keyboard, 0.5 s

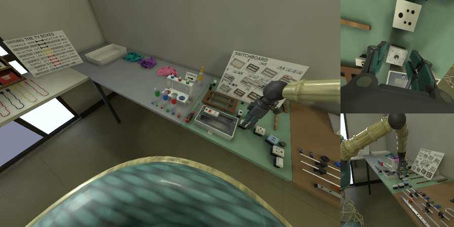R 455 548 384, 0 100 0, -60 0 -80, 56. Base. Camera 602, 0 77 63, 100 0 0

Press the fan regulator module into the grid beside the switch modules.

> a1 f6
